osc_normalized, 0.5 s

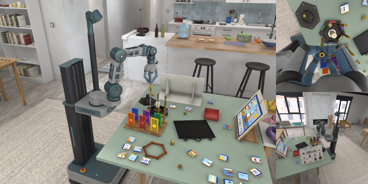R 430 252 1085, 0 0 -100, 52 -85 0, 9, tips 0 -14 157, 14 0 157, 0 14 157, -14 0 157. Base. Camera 950 -1283 1801, -34 82 -45, 92 38 0

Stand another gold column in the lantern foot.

[0.001, 0.001, -0.055, 0.000, 0.000, 0.000, 1.00, 0.000, 0.000, 0.000, 0.000, 0.000, 0.000, 0.000, 0.000, 0.000, 0.000, 0.000, 0.000, 0.000, 0.000, 0.000]
